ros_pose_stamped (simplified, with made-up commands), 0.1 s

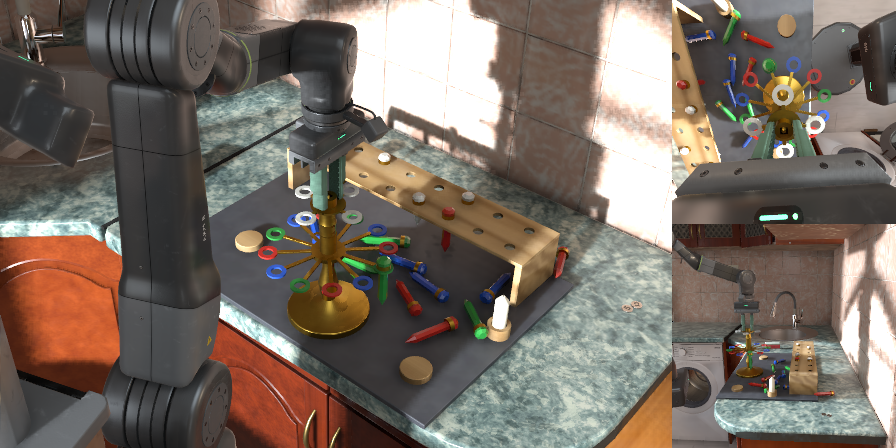R 463 -29 233, -1 -1 -100, -96 29 0, 25. Base. Camera -538 -454 996, 74 30 -60, 38 -92 0
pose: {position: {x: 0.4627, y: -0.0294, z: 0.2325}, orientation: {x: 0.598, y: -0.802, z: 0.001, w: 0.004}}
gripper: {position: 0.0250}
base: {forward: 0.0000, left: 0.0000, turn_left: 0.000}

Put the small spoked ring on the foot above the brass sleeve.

pose: {position: {x: 0.4635, y: -0.0294, z: 0.2241}, orientation: {x: 0.598, y: -0.801, z: 0.001, w: 0.004}}
gripper: {position: 0.0360}
